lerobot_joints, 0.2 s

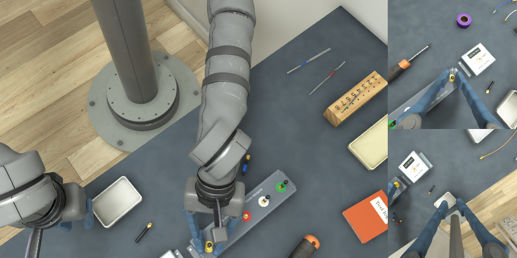R joints 66 36 -49 78 119 -141 105, 620 -305 156, 0 0 -100, -34 -94 0, 22. L joints 71 -14 -58 27 66 -68 18, 764 -115 70, 43 -28 -86, -59 -80 -3, 14. Camera 801 -167 821, -33 18 -93, 48 88 0
{"right_j1.pos": 65.7, "right_j2.pos": 36.4, "right_j3.pos": -49.1, "right_j4.pos": 78.0, "right_j5.pos": 118.9, "right_j6.pos": -141.0, "right_j7.pos": 104.9, "right_grip.pos": 18, "left_j1.pos": 70.7, "left_j2.pos": -13.8, "left_j3.pos": -58.0, "left_j4.pos": 26.8, "left_j5.pos": 66.4, "left_j6.pos": -67.7, "left_j7.pos": 17.7, "left_grip.pos": 12}

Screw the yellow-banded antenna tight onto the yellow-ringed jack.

{"right_j1.pos": 65.6, "right_j2.pos": 36.4, "right_j3.pos": -49.0, "right_j4.pos": 78.1, "right_j5.pos": 118.9, "right_j6.pos": -141.0, "right_j7.pos": 104.8, "right_grip.pos": 17, "left_j1.pos": 70.6, "left_j2.pos": -17.5, "left_j3.pos": -61.8, "left_j4.pos": 26.4, "left_j5.pos": 54.1, "left_j6.pos": -70.5, "left_j7.pos": 63.0, "left_grip.pos": 12}
